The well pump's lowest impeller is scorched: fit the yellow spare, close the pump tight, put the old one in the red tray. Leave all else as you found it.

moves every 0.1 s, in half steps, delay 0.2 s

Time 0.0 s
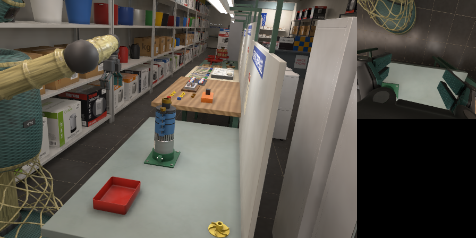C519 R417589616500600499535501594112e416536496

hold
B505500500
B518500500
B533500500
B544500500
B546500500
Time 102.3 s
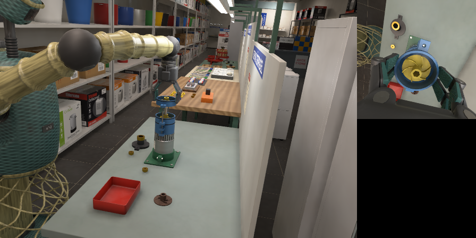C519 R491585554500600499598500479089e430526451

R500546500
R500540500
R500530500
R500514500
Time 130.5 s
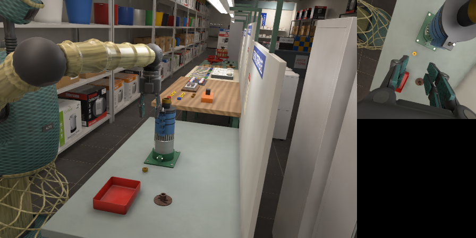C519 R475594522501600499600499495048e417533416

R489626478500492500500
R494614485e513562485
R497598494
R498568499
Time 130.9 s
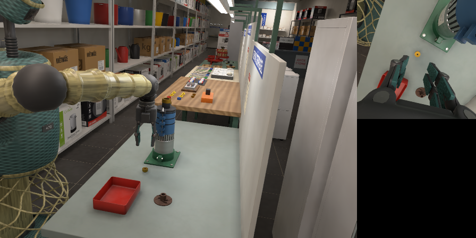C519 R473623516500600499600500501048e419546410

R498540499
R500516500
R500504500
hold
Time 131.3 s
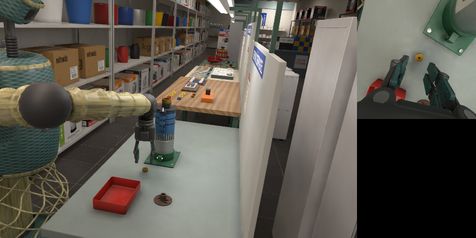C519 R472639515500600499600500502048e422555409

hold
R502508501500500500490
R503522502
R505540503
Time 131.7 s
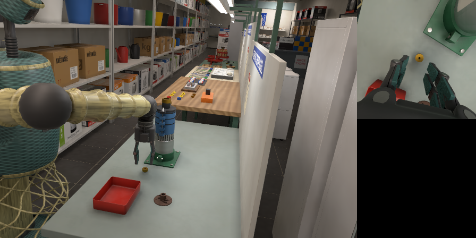C519 R473640515500600499600500502047e422555409

R503550502
R500542500
R501526498501498498500
R500512500
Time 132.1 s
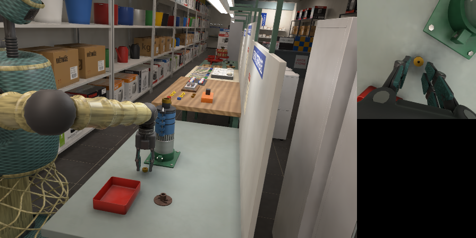C519 R473649515500600499600500502038e424559411

R500504500500500500477
hold
hold
R499500502
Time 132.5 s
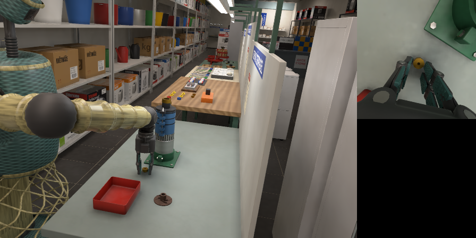C519 R474651515500600499600500502025e424561410

R499498502
R500486500
R500466500e494490494
R501436503500502500500
R502408505
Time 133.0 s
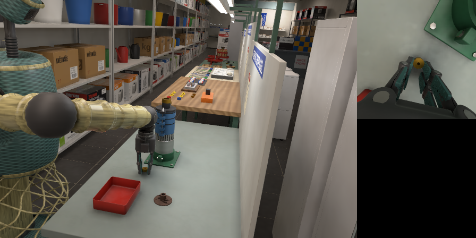C519 R474650515500600499600500502025e424561410

R506382510500506500500
R508370514500510500500
R512366516499510502500e487436518
R513366519499512502500e488440521
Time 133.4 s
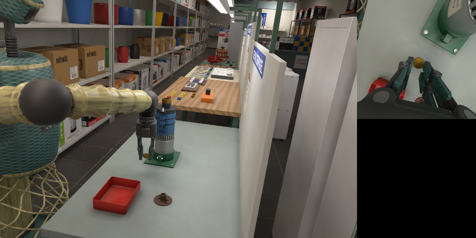C519 R474631516501600499600499500025e421551410

R515368522500512500500
R517370528500512500500
R522376535500512500500
R528390543500512500500
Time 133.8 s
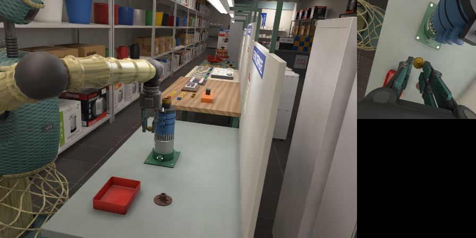C519 R477601520500600499600499491025e418537415

R536422555500510500500
R538456558500508500500
R532492545498506499500
R521514528
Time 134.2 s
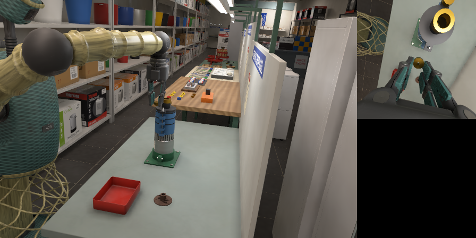C519 R482578530500600500598500482025e419525427

R509528512501502498500
R501532503
R500520500
hold
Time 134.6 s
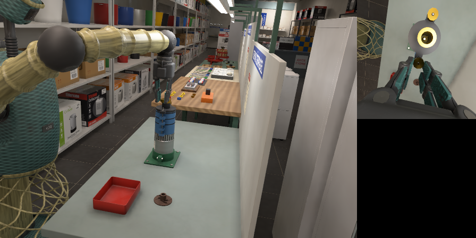C519 R487579537500600499598499479025e423525435

hold
hold
R499506497
R499512497
R499514497
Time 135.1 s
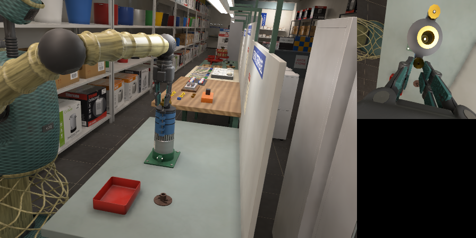C519 R487582537500600499598499479025e424526435

R500514500e506514497
hold
hold
R502506501
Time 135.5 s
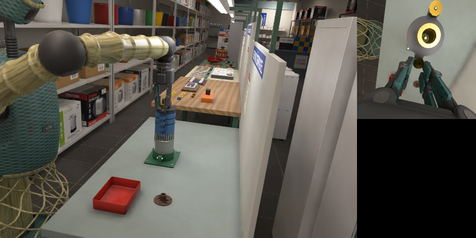C519 R487584536501600499598499479025e424527434

R503502499
R503502502
R501502503
R497502505
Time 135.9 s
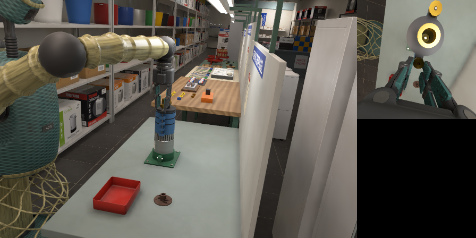C519 R488584536501600499598499479024e424528434

R495502504
R496500500
hold
R495500497
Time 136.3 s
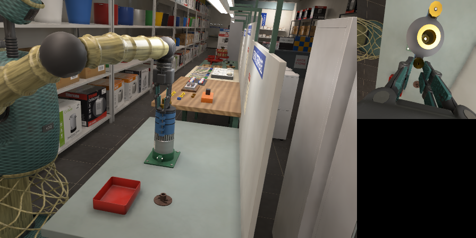C519 R487584537501600499598499479024e424528434

R496500495
R498500495
R500498496
R501498498
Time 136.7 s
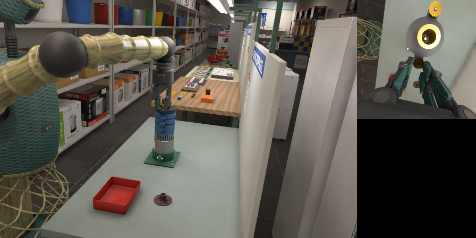C519 R487584536501600500598499479024e424528433

R503500499
R500502500
R497504501
R497504501
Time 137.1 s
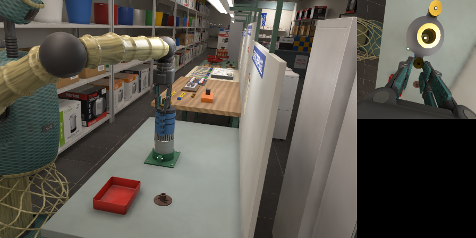C519 R488584536500600499598499479024e424528434

hold
R498500499
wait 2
R501498498
R504494497
R504494500
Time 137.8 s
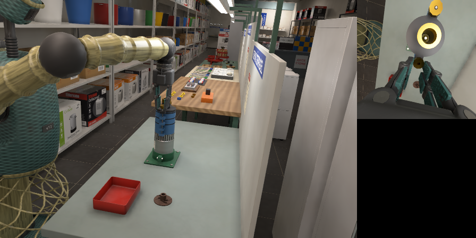C519 R487585536501600499598499479024e424528434

R503496504
R497498505
R495500504
R495500502
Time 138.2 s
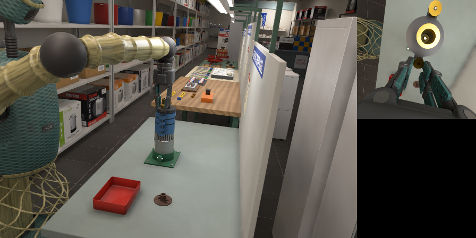C519 R488584536500600499598500479024e425528434

R494498499
R493498496
R494498494
R497498494
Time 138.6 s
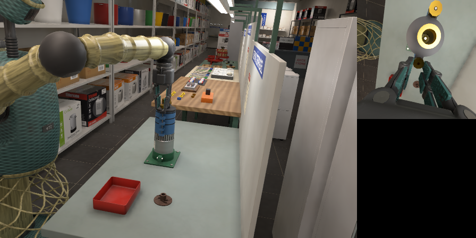C519 R487584536501600499598499479024e424528434

R501498494
R504498497
R503500502
R501504503
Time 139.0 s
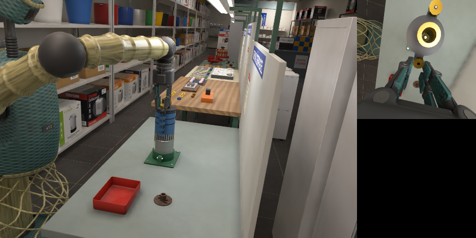C519 R488584536501600499598499479024e424528433

R498506503
R496504503
hold
hold
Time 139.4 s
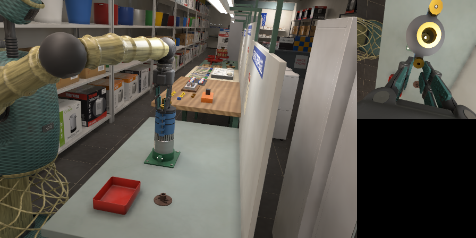C519 R488585536500600499598499479024e424528434

hold
R499492502
R499486502
R499484502
R500486500
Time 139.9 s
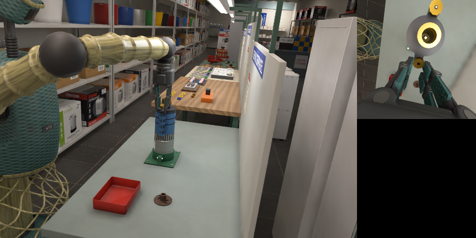C519 R487584536501600499598499479024e424528434

R500492500
hold
hold
R501504498
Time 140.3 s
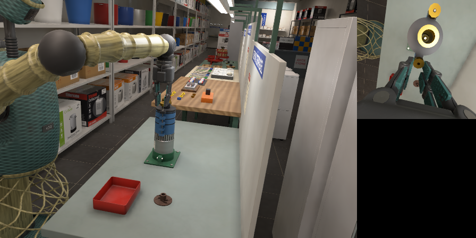C519 R487582536500600499598499479024e424527434

R500510496
R499516497
R500516500
hold
hold
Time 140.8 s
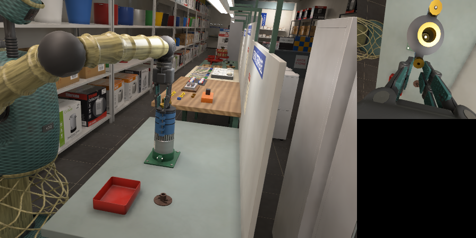C519 R487584536500600499598499479024e424528433

R498500499
hold
hold
R502498501
